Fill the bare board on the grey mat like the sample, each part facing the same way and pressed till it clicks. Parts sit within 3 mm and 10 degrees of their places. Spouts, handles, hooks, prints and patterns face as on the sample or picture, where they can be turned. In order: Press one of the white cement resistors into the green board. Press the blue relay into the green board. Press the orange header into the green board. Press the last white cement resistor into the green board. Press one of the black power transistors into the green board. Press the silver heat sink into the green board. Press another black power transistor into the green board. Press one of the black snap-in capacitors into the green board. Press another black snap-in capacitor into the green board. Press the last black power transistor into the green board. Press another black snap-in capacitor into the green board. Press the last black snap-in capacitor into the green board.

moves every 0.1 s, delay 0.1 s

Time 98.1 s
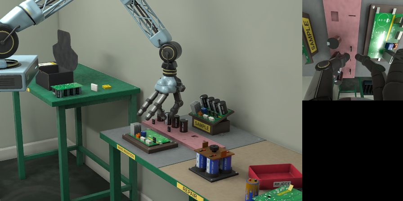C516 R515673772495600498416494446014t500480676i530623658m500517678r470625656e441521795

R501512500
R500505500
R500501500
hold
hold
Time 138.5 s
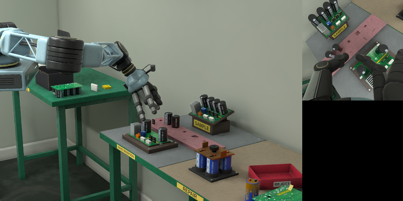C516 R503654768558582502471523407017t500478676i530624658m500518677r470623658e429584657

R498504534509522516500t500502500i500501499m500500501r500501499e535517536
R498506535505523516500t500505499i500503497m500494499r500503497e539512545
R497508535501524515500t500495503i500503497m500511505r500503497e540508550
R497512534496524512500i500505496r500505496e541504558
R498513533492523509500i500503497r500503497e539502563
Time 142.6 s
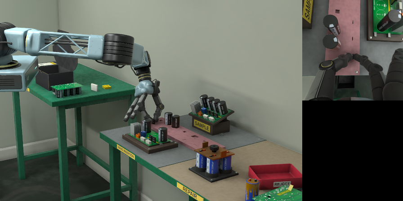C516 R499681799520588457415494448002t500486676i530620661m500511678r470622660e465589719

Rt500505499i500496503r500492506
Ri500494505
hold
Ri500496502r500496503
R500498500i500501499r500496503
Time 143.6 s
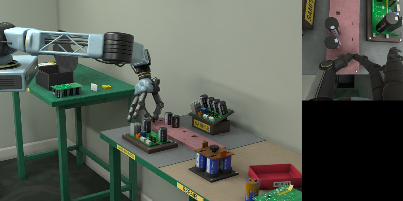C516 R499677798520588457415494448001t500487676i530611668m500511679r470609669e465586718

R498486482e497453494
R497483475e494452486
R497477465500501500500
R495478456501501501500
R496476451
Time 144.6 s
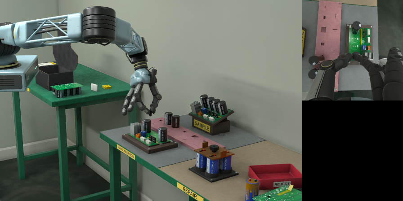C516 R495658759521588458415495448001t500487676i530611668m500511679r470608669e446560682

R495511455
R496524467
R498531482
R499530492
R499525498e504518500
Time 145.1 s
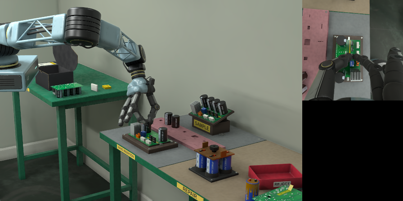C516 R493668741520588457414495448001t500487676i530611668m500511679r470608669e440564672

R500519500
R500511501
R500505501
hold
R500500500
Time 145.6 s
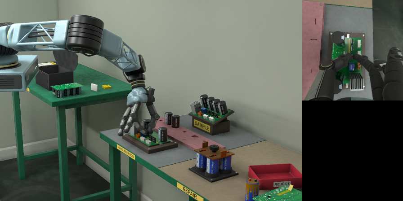C516 R493675741520588457414495449001t500487676i530611668m500511679r470608669e441568672

hold
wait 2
R500501501499501500500
R500502501498501501500
R500502501
R499502500
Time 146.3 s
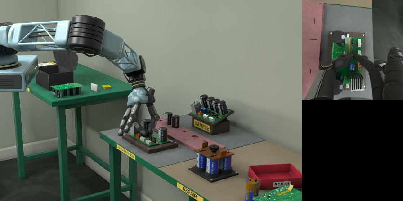C516 R493675741519587455414493449001t500487676i530611668m500511679r470608669e442568674

hold
R500502500
R501502500
R500503500
hold
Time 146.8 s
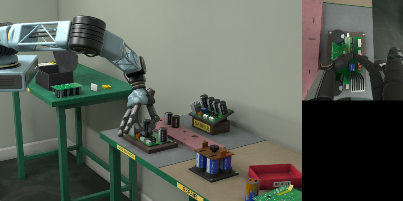C516 R493677741519587455414493450001t500487676i530612668m500511679r470608669e442569674

hold
hold
hold
hold
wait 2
R501500499t500507497m500487494
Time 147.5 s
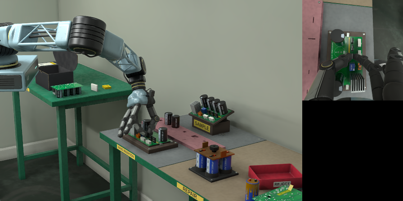C516 R493677741519587455414493450001t500487676i530612668m500511679r470608669e442569674

R501501499t500512494i500503498m500480490r500498501
R500502500t500515493i500500499m500475487r500494504
R500503500i500499501r500492504
R500504500i500497502r500492504
R500504500i500493504r500493504
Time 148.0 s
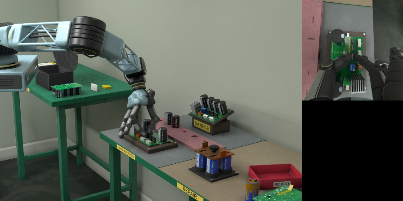C516 R493677741519587455414493450000t500488675i530612667m500510678r470602673e442569674

R500505500i500496502r500495503
R500506500
hold
hold
hold
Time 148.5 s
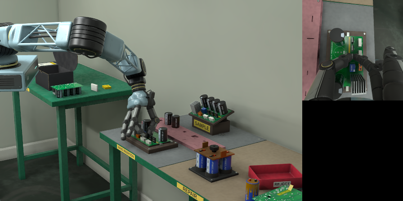C516 R493679741519587455414493450000t500488675i530602674m500510678r470596676e443570674

R500501500t500517492m500471485
R500499500i500506497m500473486r500501499
Rt500506498i500502499m500490496r500501500
R500498500t500499500i500499500m500501500r500501500
R500497500r500499500
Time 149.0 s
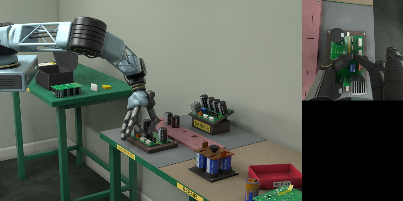C516 R493678741519587455414493450001t500487676i530604673m500511678r470597676e443570674

R500495499t500499500i500498501
R499490500498498498500m500500499
R499485500497496497500t500497499i500505498m500502499r500506497e499489501
R499477502495494496500t500495500i500509494m500505500r500512494e500483505
R500471504493492494500t500498500i500513491m500502501r500516491e501477508
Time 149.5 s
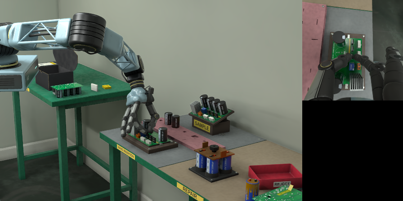C516 R493672741525585453416494446007t500484676i530607671m500514677r470600673e442565675

R501465510491488490500t500496500i500512491m500504500r500516490e504471516
R503464515489485486500t500494500i500510492m500506500r500515490e507469522
R506467522489483483500t500490500i500506496m500509500r500512491e510472526
R508472528491482482500t500489500i500505496m500511500r500508493e511479527
R511477534496481482500t500488500m500511500r500505496e509485522
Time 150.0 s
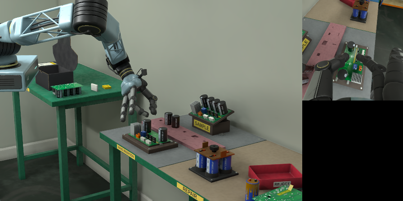C516 R496654750557566451433502425026t500475676i530616664m500524678r470621660e446551685

R513481538500480484500t500490500i500508493m500510500e506490515
R516485543505481487500t500493500e503494507
R518489546509482491500e500499500
R520494549510483496500e501503499
R521500550509484500500e504507503
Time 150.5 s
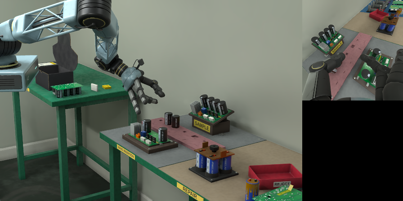C516 R505647773581554479462520410045t500465676i530624657m500533678r470625657e448548690

R522509551505486504500e510508514
R521517549499488507500e515508525
R517526540492490507500e519509534
R512533529488491506500e519511536
R507535517489493504500
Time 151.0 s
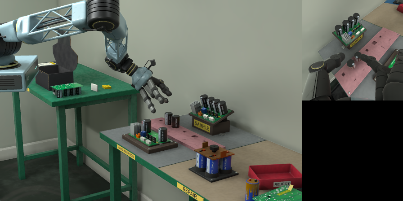C516 R514657796578561491480512403046t500465676i530624657m500533678r470624657e456553704

R503534508491495503500
R501527503494497502500
R500520501496498502500
R500512500
R500506499499499501500
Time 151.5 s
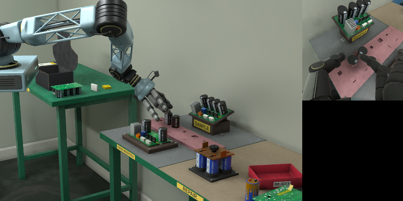C516 R515670798577563489485501401046t500465676i530624657m500533678r470624657e460559712

R500502500
hold
hold
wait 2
R499502500500499500500t500501500m500498500
R499506499501497500500t500505499i500498502m500493498r500499501
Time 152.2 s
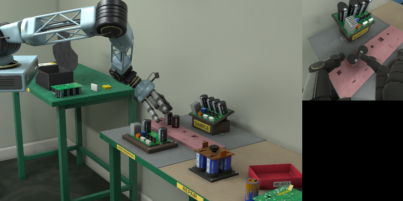C516 R515670798577563489486500401046t500465676i530624657m500533678r470624657e460559712

R499508499501496500500t500501500i500500499m500498500r500500499
R500508498500497500500m500501500
R500507499i500501499r500502498
R500506500500499500500r500503497
Rr500503497
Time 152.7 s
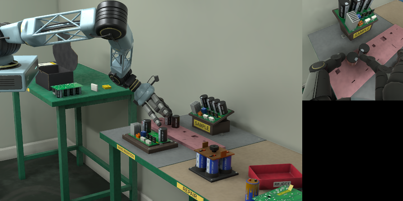C516 R515674798577563493490501400043t500466676i530625657m500532678r470621660e460561711

Rr500505496
Rr500503497
Rt500503500m500497500r500504496
Rt500505500m500496500
hold
Rt500505500m500496500
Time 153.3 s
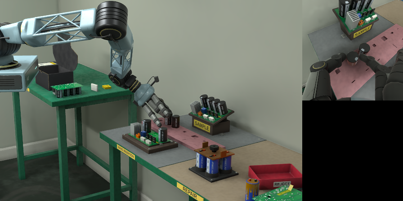C516 R515674798577563493490501400036t500470676i530624657m500529678r470620661e460561711

Rt500505500m500496500
Rt500501500m500498500
Rt500505498i500496503m500491497r500503498
Rt500509497i500493506m500485495r500499501
Rt500511496i500492506m500483494r500494504
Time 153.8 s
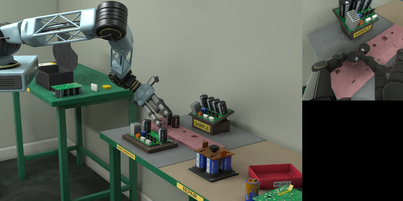C516 R515674798577563493490501400032t500472676i530621660m500527677r470621661e460561711

Rt500511497i500492506m500483495r500491507
Ri500492506r500492506
Ri500492505r500492505
Ri500492505m500483495r500492505
R500499500i500492505r500493504
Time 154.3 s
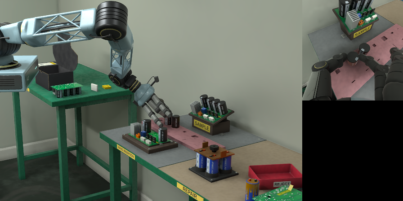C516 R515674798577563493490501400031t500472675i530610668m500527677r470609669e460561711

R500497500i500492505r500492504
R500493500i500492505
R500490500i500491504r500494503e498496497
R500488499i500494503r500494503
R500486499
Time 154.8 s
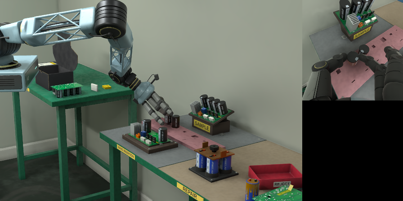C516 R515671798577564493490501400031t500472675i530596675m500527677r470598675e459559710

R499479498500501500500
R498471495
R497467484500503500500
R493468469500506500500e483473478
R491473457500509500500e480477471
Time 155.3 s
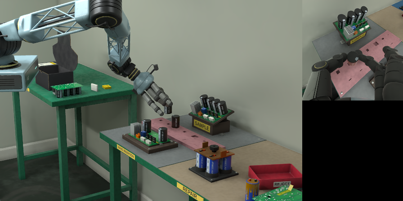C516 R513657791577563490486501401031t500472675i530596676m500527677r470595676e454547704

R489481448500511500500e479481469
R488489445500511500500e479485470
R487495443500512500500e480490471
R488499445500512500500e481493472
R489502448499511500500e482495474
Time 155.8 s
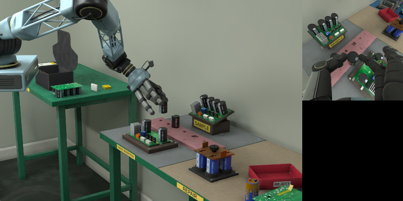C516 R507651763573564475467502406031t500472675i530596676m500527677r470595676e443539688

R490504454499509500500e484498478
R491506462500508500500e488502483
R494508471500507500500e493503488
R496510480e496506491
R497510489499502500500
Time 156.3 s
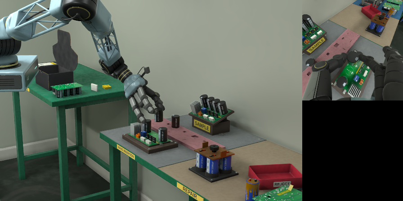C516 R503655744569564466455501411031t500472675i530596676m500527677r470595676e437540678

R498507495
R500503500500501500500
hold
hold
hold
hold
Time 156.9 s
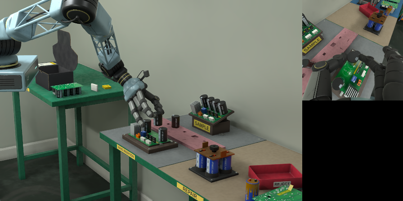C516 R502657743569564465454501411031t500472675i530596676m500527677r470595676e437542678

hold
R500502501t500518494i500502499m500472489r500502499
R499505502499500500500t500528488m500458479
R499506503t500529487i500501499m500456478r500501499
R499506503t500530487i500499500m500455477r500499500
R500507501i500498501
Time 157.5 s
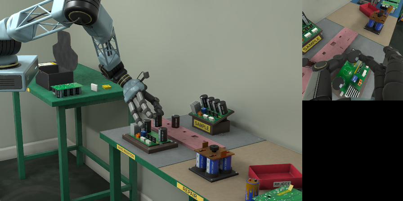C516 R502659744569563465454500411030t500474675i530597675m500527677r470596675e439543680

R500509500500499501500t500529488
R500512500
R499515500500500500500
R500515500
R500513500
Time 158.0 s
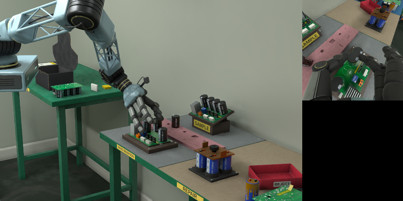C516 R502666744569564465454500411029t500474675i530595676m500527677r470595676e442549680

R500509499
R500507499
R500505499
R500504500
R500503500
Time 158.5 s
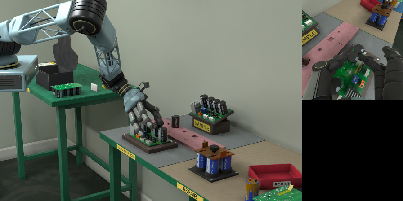C516 R502669744569564465454500411029t500474675i530595676m500527677r470595676e443551680

R500503500
R500503500e500505497
R500503500
R500505500
R500506500
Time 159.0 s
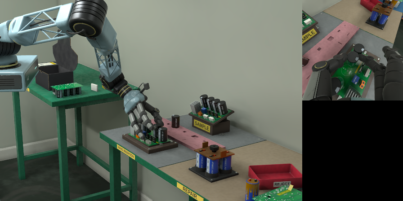C516 R502671744569563465454500411029t500474675i530595676m500527677r470595676e443553680

R500507500
R500508500
R500509500
R500510499
R500511499
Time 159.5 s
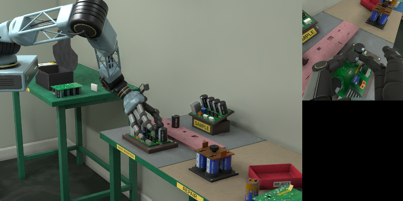C516 R502672744569563464454500411029t500474675i530595676m500526677r470595676e444555680

R500508500
R499506500
hold
hold
hold
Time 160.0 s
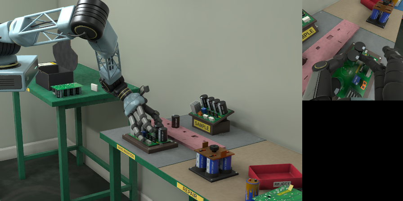C516 R502673744569563465454500411029t500474675i530595676m500526677r470595676e444556681

R500506499
R500507499
hold
hold
R500505500
hold
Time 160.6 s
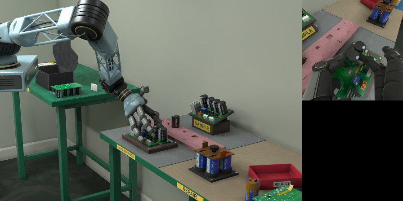C516 R502674744569563464454500411029t500474675i530595676m500526677r470595676e444556681

R500504499
R500502499
R500499499t500523491m500466485r500499500
R500498500t500508498m500488497r500499500
Rt500500499m500500501r500501500
Rt500499500m500501500r500501500
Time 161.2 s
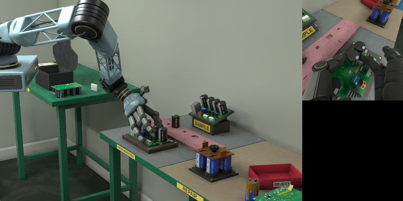C516 R502674744569564465454500411030t500473675i530595676m500527677r470594676e444556681

hold
Rt500500499m500500499
Rt500498499m500501499
Rt500497499m500502499
Rm500502500
Rt500498500i500504498m500501500r500503498
Rt500498501i500516491m500500501r500515492
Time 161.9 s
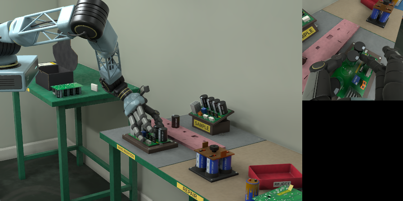C516 R502673744569564465454500411039t500469675i530595676m500531677r470596676e444555681

R500499500t500498501i500517491m500501501r500517491
Rt500498501i500516490r500516490
R500498500i500515489r500515489
R500496500i500512491r500512491
R500491500498498499500
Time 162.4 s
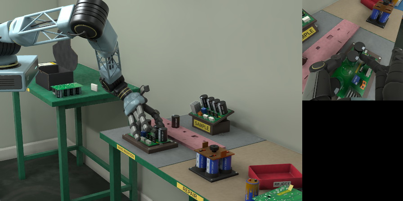C516 R502672744569564465454500411042t500467676i530621660m500532678r470621660e444554680

R500486501497495498500i500503497r500504497
R502480504498491498500i500502498
R504476508499487499500t500498500m500502500e485475491
R508477516501481502500i500505496r500501499
R512481523503477505500
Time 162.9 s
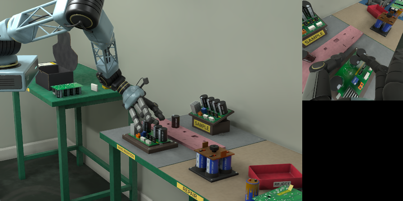C516 R504662748575562477472498404044t500466676i530623659m500533678r470623658e438543678

R514485527504475509500i500502498e474473484
R515489529504475513500r500502498e475489477
R516492529504477515500e482492484
R517494528503479516500e493477507
R515495525502483515500
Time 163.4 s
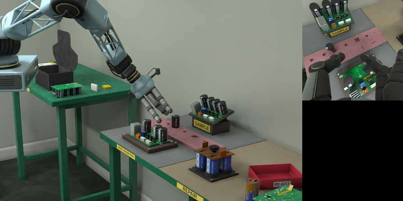C516 R512658762563577509513501401046t500465676i530625657m500534678r470623659e430533674

R512496520501488512500
R509498514500491510500
R508498512499492509500
R508498513498492509500e507480532
R509499514497493509500e509495521
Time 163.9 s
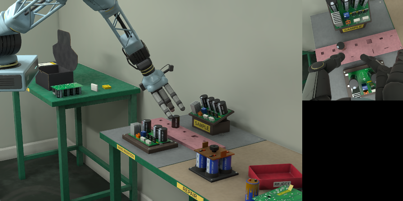C516 R516657771545588518530504405046t500465676i530625657m500534678r470623659e433518692

R509501514496493510500e512511507
R509502514496492511500e515523499
R508503515496492511500e517526499
R508504516494492511500e520527506
R510507520491490514500e528530520
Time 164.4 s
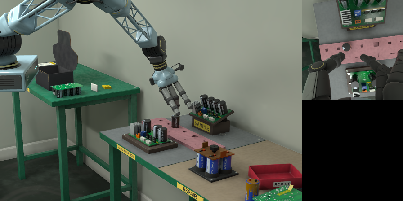C516 R520658779525595516542504409046t500465676i530625657m500534678r470623659e441528694

R512511524488489516500e534533534
R511517521488491514500
R508520516490494511500
R504519508493497507500
R502517503496498503500
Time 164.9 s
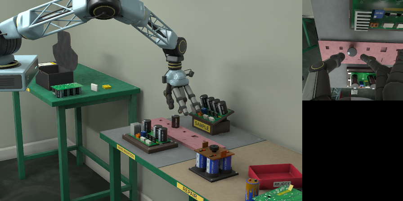C516 R524666787501600501553500415046t500465676i530625657m500534678r470623659e455543711

R500511500499499501500
R500504501
R500501501
R500501500
hold
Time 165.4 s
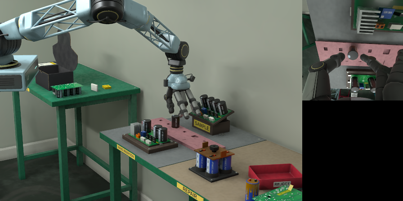C516 R524669788500600500554500416046t500465676i530625657m500534678r470623659e457546712

hold
hold
Rr500502498
R499502499t500501500i500499501m500498500
R499506499t500505499i500496503m500492498r500500499
R498510498501501500500t500501500i500499500m500498500r500502498
